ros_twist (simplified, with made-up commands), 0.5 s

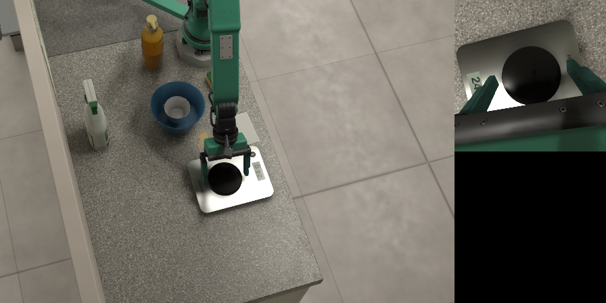R 386 278 51, 39 28 -87, 68 -73 7, 110. Camera 1159 532 1823, -42 -14 -89, -46 88 8

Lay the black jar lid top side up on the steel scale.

twist: {linear: {x: -0.021, y: -0.013, z: 0.125}, angular: {x: 0.00, y: 0.00, z: 0.00}}
gripper: {position: 0.110}
